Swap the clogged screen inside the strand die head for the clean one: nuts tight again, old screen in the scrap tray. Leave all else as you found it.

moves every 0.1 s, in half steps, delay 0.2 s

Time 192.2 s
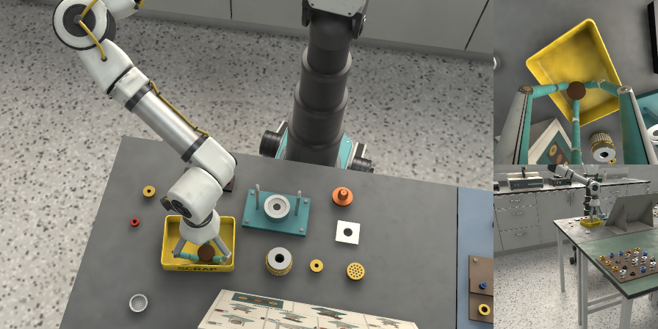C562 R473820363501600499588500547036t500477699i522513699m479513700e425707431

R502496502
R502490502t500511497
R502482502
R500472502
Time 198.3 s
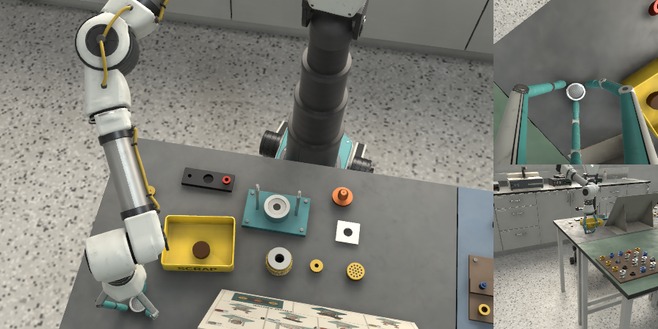C562 R437820335500600499594500534043t500472699i524514700m476514699e436708419

Ri495497500m504498500
Rt500500501i498499500m501499500
Rt500504499i493496498m507496498
Rt500509497i487493495m513493496
Rt500513496i484491494m516491495
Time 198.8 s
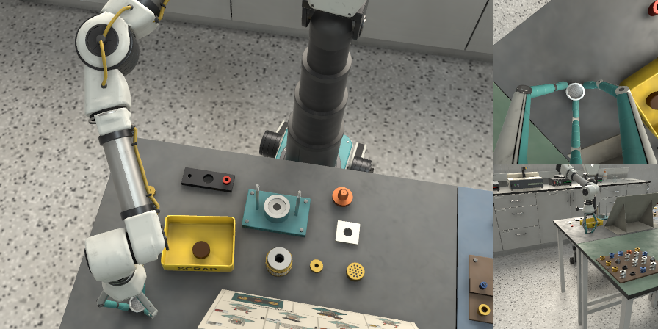C562 R437820335500600500594500534037t500474700i521512700m478513700e436708419

Rt500511497
Rm516491495
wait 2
R504488503
R506474503
R513444508
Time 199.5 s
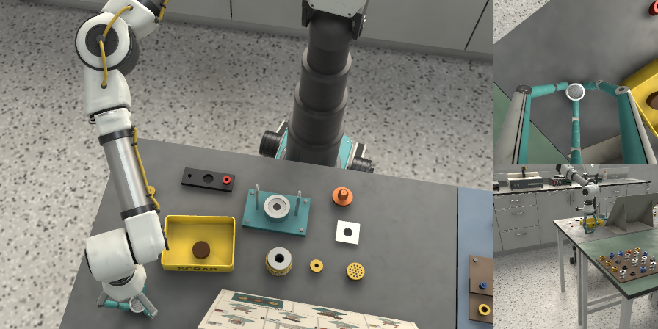C562 R437820335501600499594500534035t500476699i519511699m479512699e436708419

R524416516
R543396532e446442529
R564392550e443438537
R582400563e446442539
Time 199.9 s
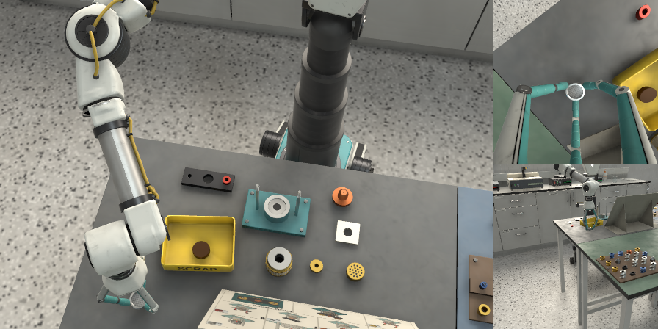C562 R440810337500600499594500534035t500476699i519511699m479512699e430702423

R595410571
R604422577
R608432580
R612440582
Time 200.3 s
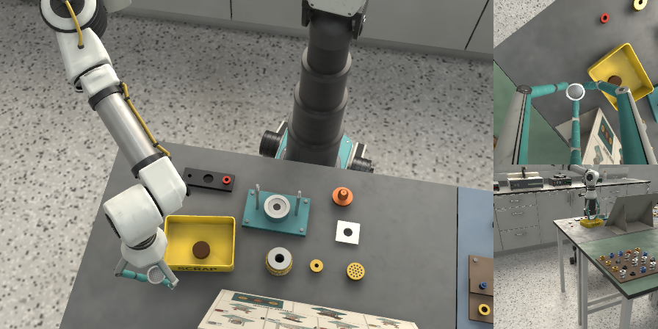C562 R453796347500600499594501534035t500476699i519511699m479512699e422694429

R614446583
R615452583e493482505
R617460585
R619466588
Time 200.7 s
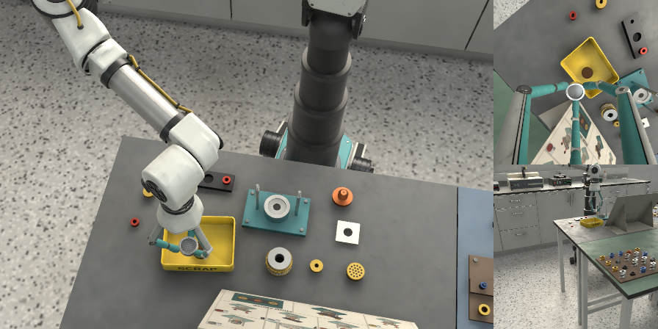C562 R471787359500600499594500534035t500476699i519511699m479512699e419691432

R621472588
R621478588
R623486588
R623498588
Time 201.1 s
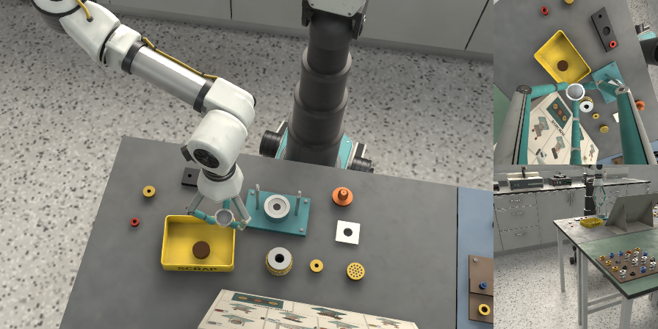C562 R489783373500600499594500534035t500476699i519511699m479512699e420691430

R619512586e537530464
R601532572e538536466
R578554556
R549588535
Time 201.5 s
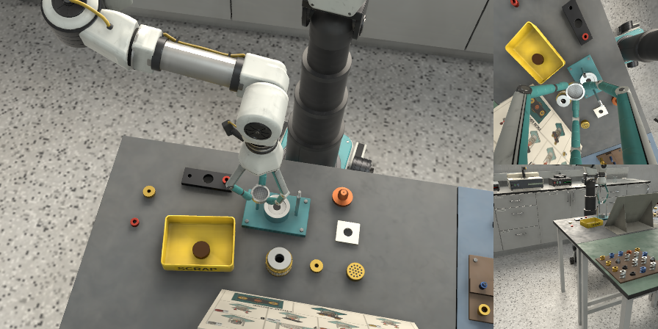C562 R508784385500600499594500534035t500476699i519511699m479512699e426695424

R525614519
R511618508
R505602505
R504568503
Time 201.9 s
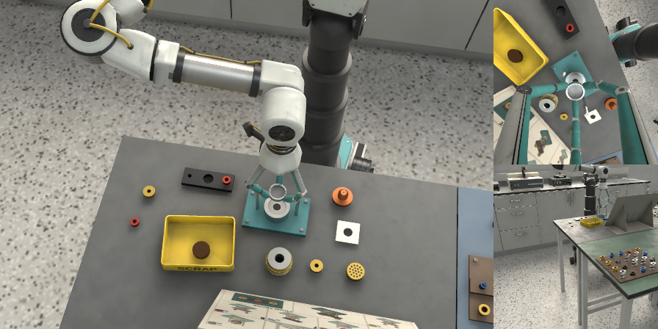C562 R513799390500600500594500534035t500476699i519511699m479512699e431705423

R504536503
R502514500
hold
hold
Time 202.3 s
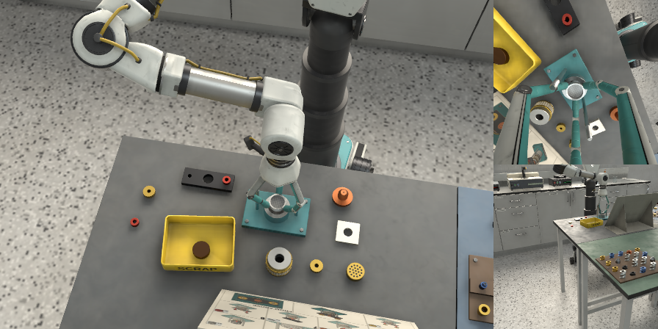C562 R514808390500600500594500534035t500476699i519511699m479512699e432710424

hold
R502502498
R503506496
R504508499
R504510499
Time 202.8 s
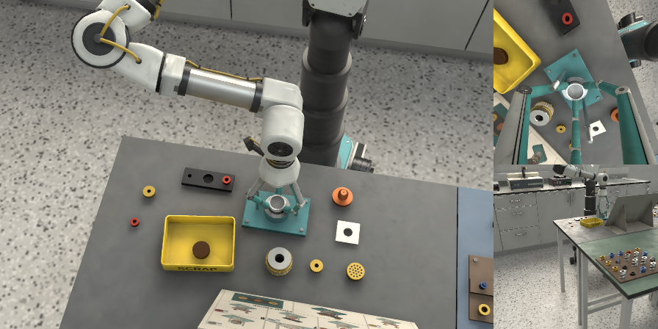C562 R513809389500600499594500534035t500476699i519511699m479512699e433710424

hold
hold
Ri485493496m516492495
hold
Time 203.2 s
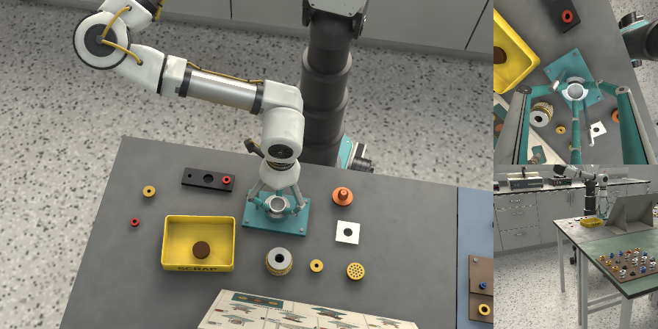C562 R514810389501600499594500534035t500476699i520511699m479512699e433711424

hold
Rt500505499i492496498m508496498
Rt500499500i500499500m500499500
Ri501500500m499500500
Rt500499500i502501500m498501500
Rt500499500i502502500
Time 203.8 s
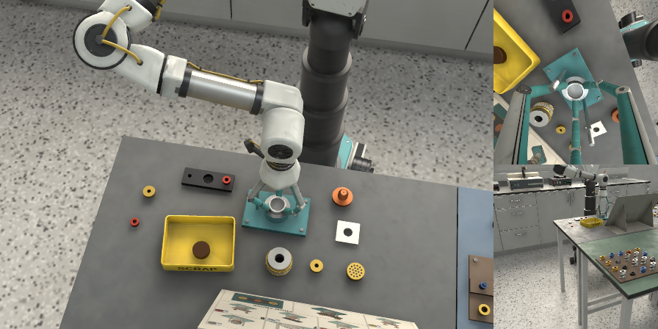C562 R514810389501600499594500534037t500474699i521511699m478512699e433711424

Rt500497500i503502500m497502500
hold
Rt500497500i503502501
R502494502i503502501m497502501
R502476502t500498500
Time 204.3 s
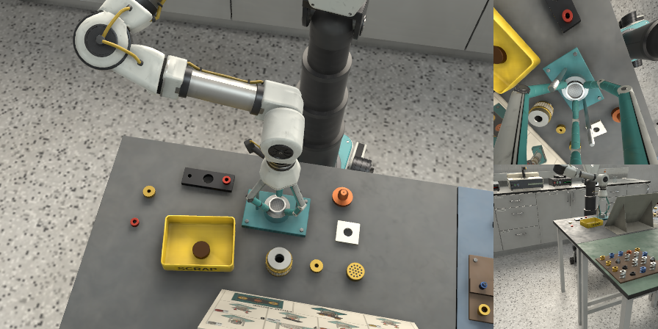C562 R514810389500600499594500534041t500472699i522512698m476513699e433711424

R502450502i503502501
R502420502t500501500e485452493
R502404502t500501501m501500500
R502398502t500500501
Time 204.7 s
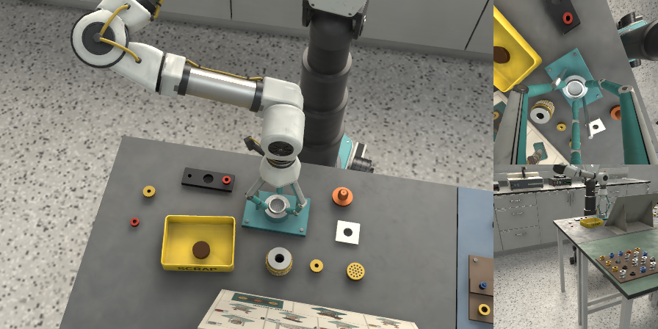C562 R514804389501600499594500534047t500470699i525514699m474515700e432708423

R513406498t500496501i504502500m497502500
R530418491t500496500
R561438474i503502500
R595460456
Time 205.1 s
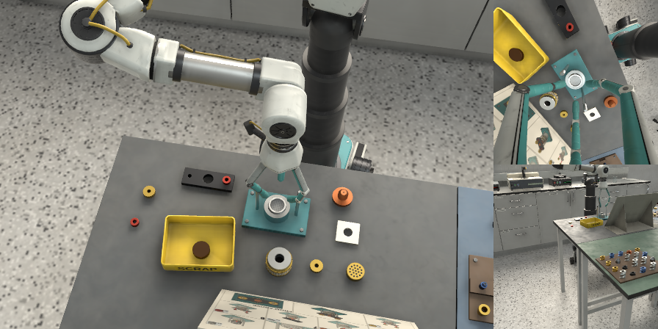C562 R515789389501600499594500534052t500468700i528516699m472516700e431700421

R616484439
R625504424
R622522418e620516431
R615538410e620520442
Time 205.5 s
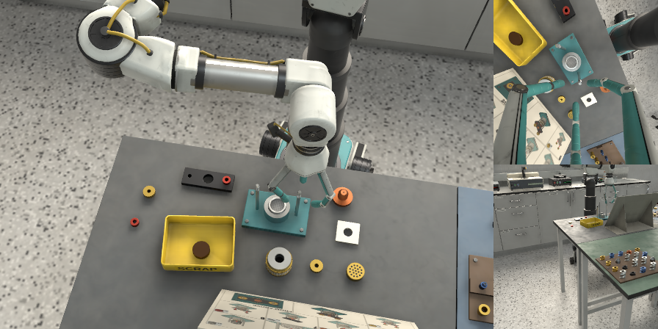C562 R530785380500600500594500534054t500467699i529516699m471517700e445699410

R606552407
R594566405
R581582408
R567598416
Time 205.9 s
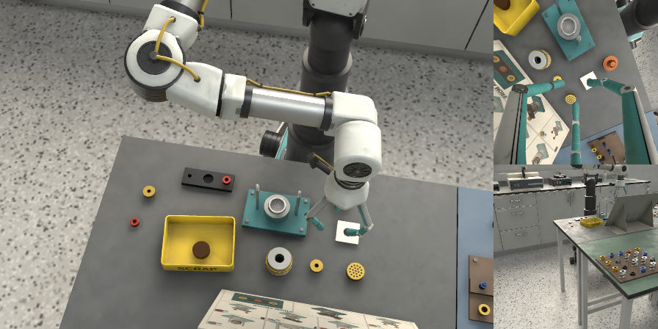C562 R547793366500600500594500534054t500467699i529516699m471517700e464703401

R548602433
R530596456
R516574476
R506546491
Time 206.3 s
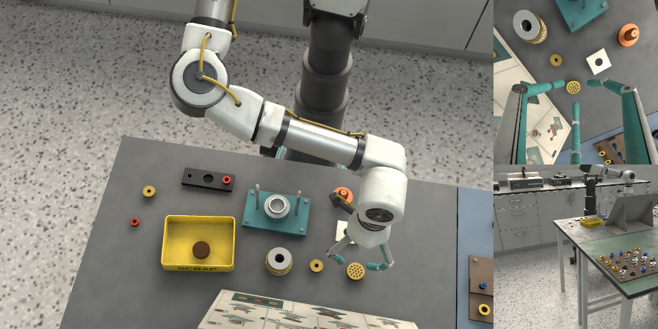C562 R556808354500600501594500534054t500467699i529516699m471517700e480711399

hold
hold
hold
hold
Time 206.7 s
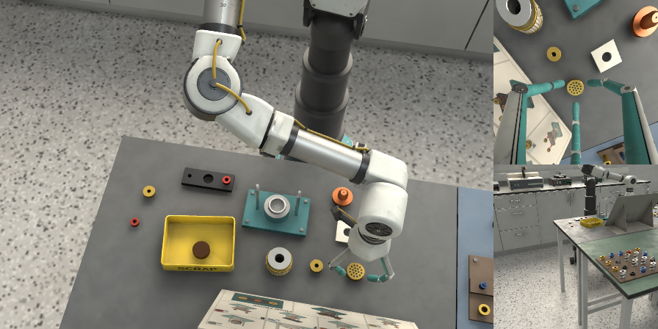C562 R557814353500600500594500534054t500467699i529516699m471517700e482714400

hold
R500504500
R500512500
R500522500
R502528500
R502526500
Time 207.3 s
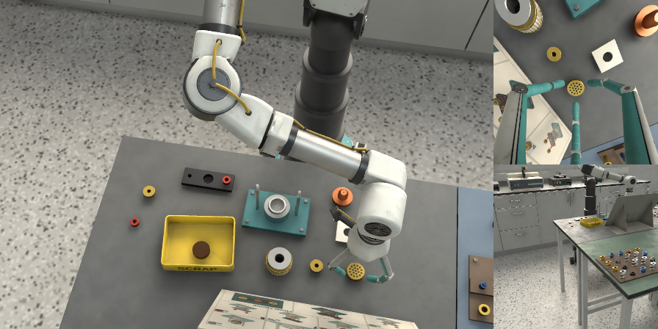C562 R556815352500600500594500534054t500467699i529516699m471517700e482715400

R502520500
R502512502
hold
hold
